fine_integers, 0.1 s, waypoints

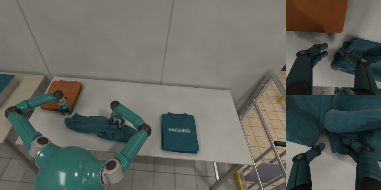R 536 -60 20, 0 -1 -100, -19 98 -1, 43, tips 0 -31 145, 12 30 146, -12 29 146. L 473 363 51, 0 -1 -100, 26 -97 1, 28, tips 0 23 146, 12 -22 147, -12 -22 147. Base. Camera -233 -464 1332, 65 17 -74, 29 -96 4
53591,-6013,2012,2916,-31239,165,4332,0,-3078,14521,1152,2979,14647,-1152,2949,14644,47316,36344,5101,31043,4069,30,2809,0,2336,14573,1151,-2172,14667,-1152,-2194,14672,0,0,0

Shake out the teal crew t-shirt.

53571,-6033,1209,2872,-31234,152,4375,0,-3131,14525,1151,3048,14651,-1152,3020,14648,47317,36337,5101,31061,3971,40,2862,0,2349,14494,1152,-2245,14661,-1151,-2236,14633,0,0,0
